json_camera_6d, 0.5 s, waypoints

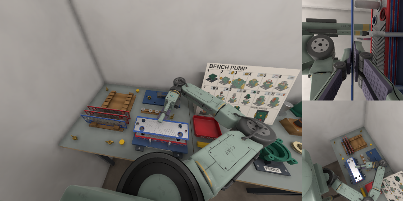R 46 91 471, -48 73 -47, 2 55 83, 3. Base. Camera 518, 0 -67 -74
{"arm": {"position": [0.046, 0.091, 0.471], "rotation": [-0.874, -0.393, 0.285, 0.023, 0.553, 0.833], "gripper": 0.003}, "base": [0.000, 0.000, 0.000]}

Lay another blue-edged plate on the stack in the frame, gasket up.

{"arm": {"position": [0.047, 0.114, 0.497], "rotation": [-0.874, -0.393, 0.285, 0.024, 0.553, 0.833], "gripper": 0.000}, "base": [0.000, 0.000, 0.000]}
